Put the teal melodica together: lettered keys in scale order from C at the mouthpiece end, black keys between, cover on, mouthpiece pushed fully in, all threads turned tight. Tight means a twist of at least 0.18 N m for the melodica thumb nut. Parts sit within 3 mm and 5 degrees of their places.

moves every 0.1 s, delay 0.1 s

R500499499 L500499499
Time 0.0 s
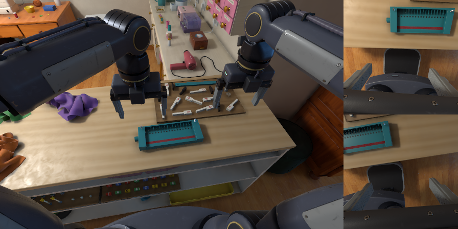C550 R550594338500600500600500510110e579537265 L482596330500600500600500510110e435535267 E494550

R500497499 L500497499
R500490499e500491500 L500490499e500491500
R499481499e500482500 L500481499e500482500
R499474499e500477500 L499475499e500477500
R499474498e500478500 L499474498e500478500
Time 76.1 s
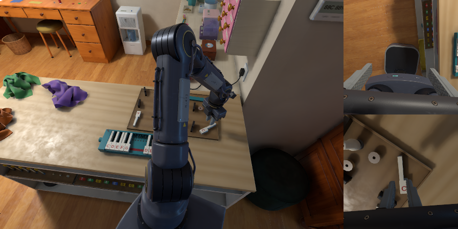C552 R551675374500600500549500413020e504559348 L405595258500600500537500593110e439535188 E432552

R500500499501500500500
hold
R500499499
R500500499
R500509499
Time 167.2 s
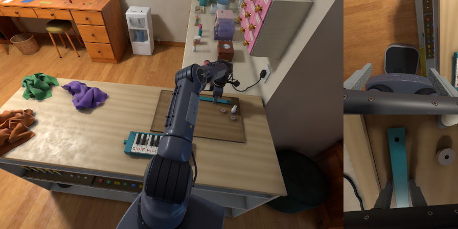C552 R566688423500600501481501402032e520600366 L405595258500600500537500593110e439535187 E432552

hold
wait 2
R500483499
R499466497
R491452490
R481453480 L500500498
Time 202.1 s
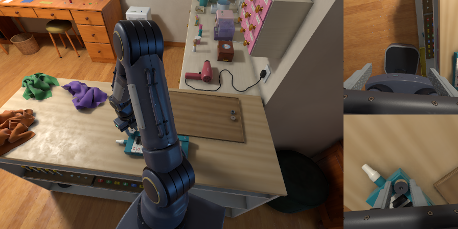C552 R454678361500600501562499579033e485551337 L405595258500600500537500593110e439535188 E432552

R500499499500441500500
R501499499500441500500e516506510
R501499499500442500500
R501499499500441500500
R500500499500442500500
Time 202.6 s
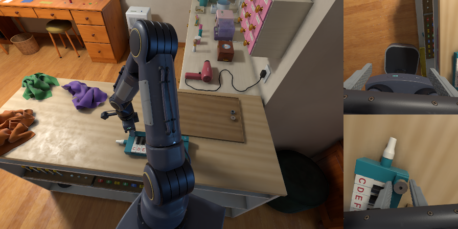C552 R454678361500600500461500592033e492553342 L405595258500600500537500593110e439535188 E432552

R500500499500442500500
R501499499500441500500
R501499499500441500500
R501499499500441500500
R500499499500441500500
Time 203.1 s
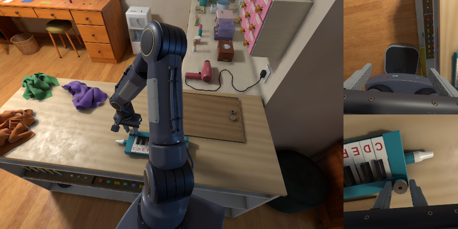C552 R454678361500600500401500513033e498556345 L405595258500600500537500593110e439535188 E432552

R500499499500441501500
R501499499500442500500
R501499499500453500500
R500499499500476500500
hold
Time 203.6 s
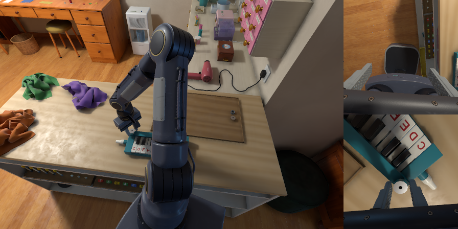C552 R454678361500600500431500427033e503559348 L405595258500600500537500593110e439535188 E432552

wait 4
R501499498
hold
hold
hold
R501499500
R501499500500500500494
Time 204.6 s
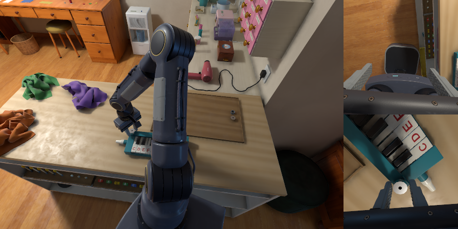C552 R454678360500600500432500426033e503559348 L405595258500600500537500593110e439535188 E432552

hold
hold
R500500499500500500494
hold
R500500499500500500494
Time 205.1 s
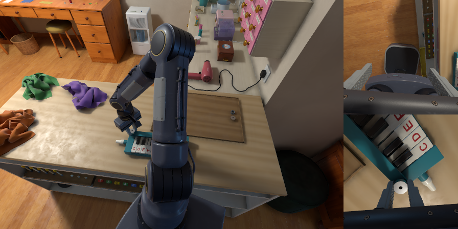C552 R454678361500600500432500426025e503559348 L405595258500600500537500593110e439535188 E432552

hold
R500500499500500500494
R500500499501504500500
R500500499501523500500
R500500499500545500500
R501500499500556500500
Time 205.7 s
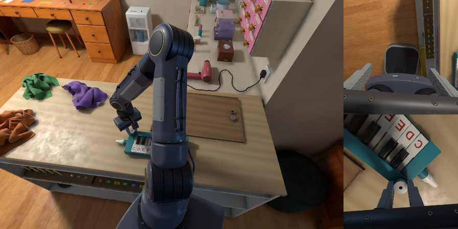C552 R454678361500600500418500443024e502559348 L405595258500600500537500593110e439535188 E432552

R501500499500558500500e492495495
R501500499500560500500
R501500499500559500500
R500500499500560500500
R500500499500560500500
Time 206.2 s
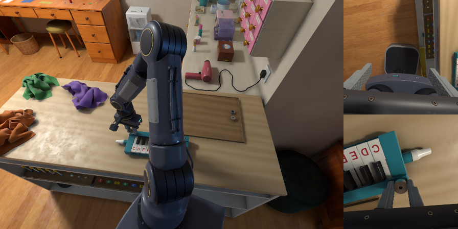C552 R454678361499600500410500543024e498555345 L405595258500600500537500593110e439535188 E432552

R501500499500558500500
R501500499500559500500
R501500499500559500500
R501500499500560500500
R501500499500560500500
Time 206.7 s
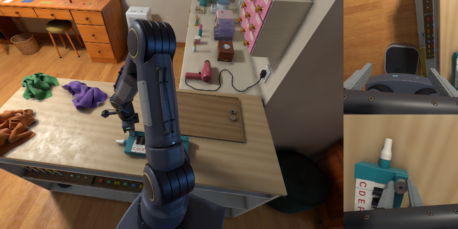C552 R454678361499600501492499600024e491552341 L405595258500600500537500593110e439535188 E432552

R501500499500559500500
R501500499500559500500
R501500499500559500500e489498494
R501500499500559500500
R501500499500559500500
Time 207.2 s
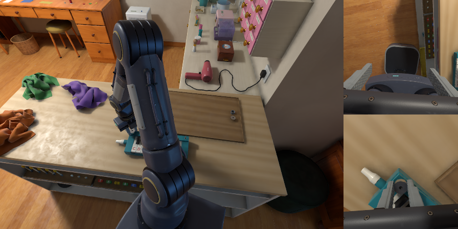C552 R454678361500600501583499556024e484550337 L405595258500600500537500593110e439535188 E432552

R501500499500559500500
R501500499500559501500
R501500499500559500500
R501500499500559500500
R500500499500559500500
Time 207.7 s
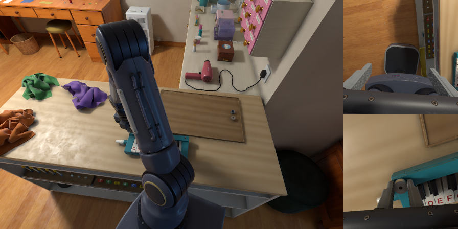C552 R454678361500600500589500454024e477549333 L405595258500600500537500593110e440535188 E432552

R500500499500558500500
R501500499500558500500
R501500500500555500500
R501499500500534500500
R500499500500513500500
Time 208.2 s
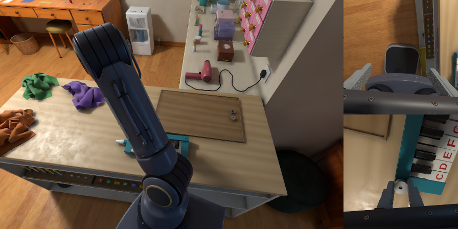C552 R455678361500600500509500400024e468550327 L405595258500600500537500593110e440535188 E432552

hold
hold
R500499499500499500510
hold
hold
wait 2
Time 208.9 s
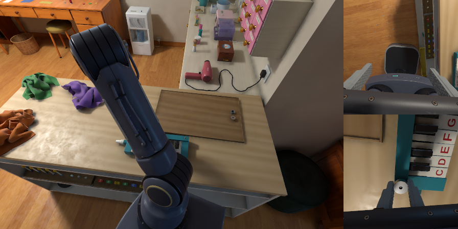C552 R454678361501600500504500400025e467550327 L405595258500600500537500593110e439535188 E432552

R501500499
R501500499501496500500
R501499499500477500500
R500499499500455500500
R501499500500444500500
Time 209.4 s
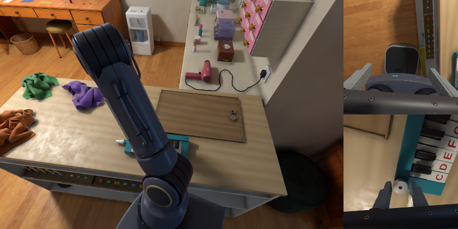C552 R454678361501600500518500402034e468550327 L405595258500600500537500593110e440535188 E432552

R501499499500442500500e520499513
R501499499500441500500
R501499500500442500500
R500499499500442500500
R500499499500441500500
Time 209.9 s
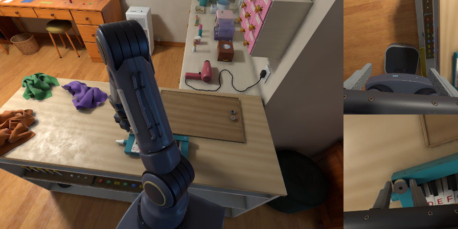C552 R454678361501600501597500475034e477550333 L405595258500600500537500593110e439535188 E432552

R501499499500442500500
R501500499500442500500
R500499499500441500500
R500499499500442500500
R501499499500442500500
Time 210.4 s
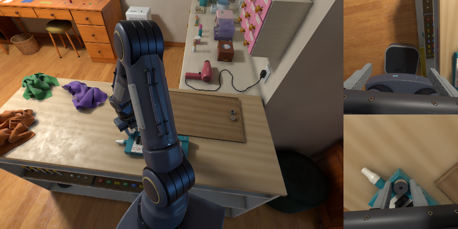C552 R454678361500600501569500572034e485551337 L405595258500600500537500593110e439535188 E432552

R501499499500442500500
R500499499500441500500
R500499499500441500500
R501500499500441500500
R501499499501442500500
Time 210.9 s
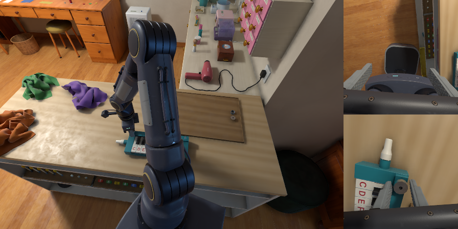C552 R454678361499600500481500598034e492553341 L405595258500600500537500593110e439535188 E432552

R500499499501442500500
R500499499500442500500
R501499499500441500500
R501499499500440500500
R500499499500441500500
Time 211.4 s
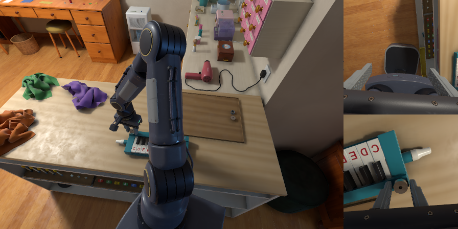C552 R454678361499600500403499523034e497555345 L405595258500600500537500593110e439535188 E432552

R500500499500441500500
R501500499500441500500e513509508
R501499499500446500500
R501499499500465500500
R500499499500486500500
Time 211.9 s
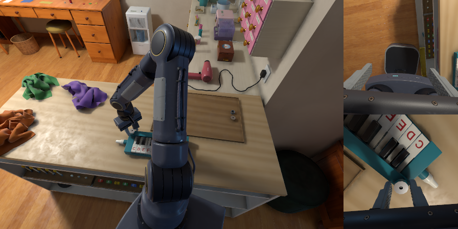C552 R454678361500600500429500430034e503559348 L405595258500600500537500593110e439535188 E432552

hold
hold
R501499499500501501494
hold
hold
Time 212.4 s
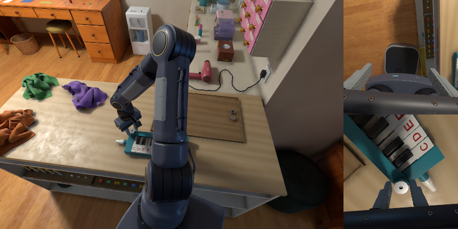C552 R454678361500600499432499426034e504560349 L405595258500600500537500593110e439535188 E432552

hold
R500499499501500500494
hold
R500499499500500500494
hold
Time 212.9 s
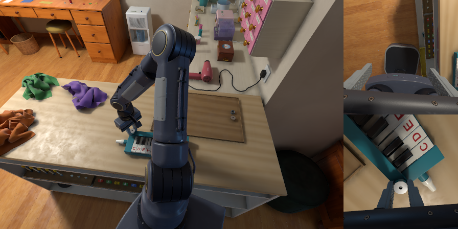C552 R454678361500600500432500426025e504559349 L405595258500600500537500593110e439535188 E432552

R500499499500504500494
R500499499500523500500
R500499499500545500500
R500499499500556500500
R500499499500559500500
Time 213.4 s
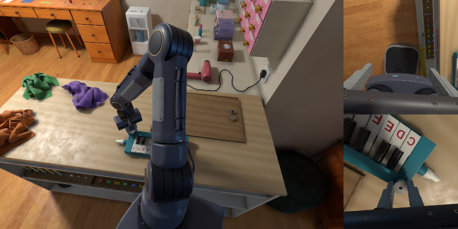C552 R454678361500600500408500460024e502558348 L405595258500600500537500593110e439535188 E432552

R500499499500559500500
R500499499500559500500
R500499499500560500500
R500499499500559500500
R500499499500558501500
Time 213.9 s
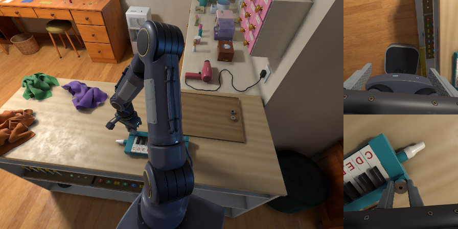C552 R454678361499600500415499552024e496555344 L405595258500600500537500593110e439535188 E432552

R500499499500559501500e492496495
R500499499500560501500
R500499499500560501500
R500499499500559501500
R500499499500558501500
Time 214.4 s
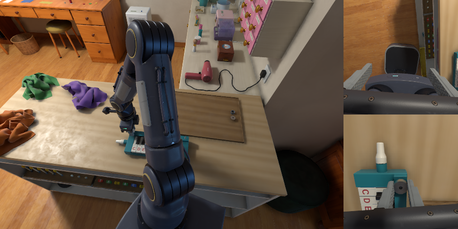C552 R454678361499600501515499599024e490552341 L405595258500600500537500593110e439535188 E432552

R500499499500558501500
R500499499500560501500
R500499499500559501500
R500499499500558501500
R500499499500559501500
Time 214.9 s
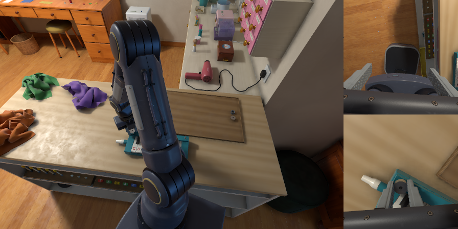C552 R454678361500600501593499536024e483550336 L405595258500600500537500593110e439535188 E432552

R500499499500559501500
R500499499500558501500
R500499499500558501500
R500499499500559501500
R500499499500559501500
